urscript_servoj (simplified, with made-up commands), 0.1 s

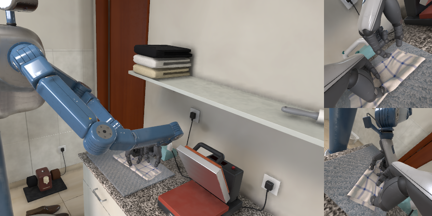R joints 26 49 -28 73 91 -88 -98, 633 -478 84, 0 1 -100, -16 99 1, 23, tips 21 35 177, 22 97 178, 9 62 105, -14 57 94, -30 56 85. L joints 53 -16 -100 65 -161 76 -86, 588 -355 33, 0 0 -100, -100 6 0, 16, tips 21 -40 176, 22 -93 178, 9 -62 105, -14 -57 94, -31 -56 84. Torso joints 652. Camera -137 -1450 862, 61 72 -33, 78 -62 7
right: servoj([0.4624, 0.8544, -0.4874, 1.2686, 1.5895, -1.5439, -1.7092])
right: rq_move(213)
right: set_thumb([0.021, 0.035, 0.177])
right: set_index([0.022, 0.097, 0.178])
right: set_middle([0.009, 0.062, 0.105])
right: set_ring([-0.014, 0.057, 0.094])
right: set_little([-0.030, 0.056, 0.085])
left: servoj([0.9247, -0.2768, -1.7532, 1.1367, -2.8170, 1.3323, -1.4954])
left: rq_move(225)
left: set_thumb([0.021, -0.040, 0.176])
left: set_index([0.022, -0.093, 0.178])
left: set_middle([0.009, -0.062, 0.105])
left: set_ring([-0.014, -0.057, 0.094])
left: set_little([-0.031, -0.056, 0.084])
set_torso([0.652])

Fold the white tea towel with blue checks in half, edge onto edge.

right: servoj([0.4631, 0.8542, -0.4875, 1.2676, 1.5895, -1.5444, -1.7095])
right: rq_move(212)
right: set_middle([0.008, 0.062, 0.105])
left: servoj([0.9247, -0.2802, -1.7545, 1.1225, -2.8157, 1.3216, -1.4988])
left: rq_move(211)
left: set_thumb([0.020, -0.034, 0.176])
left: set_index([0.021, -0.099, 0.178])
left: set_middle([0.008, -0.062, 0.105])
left: set_little([-0.030, -0.056, 0.085])
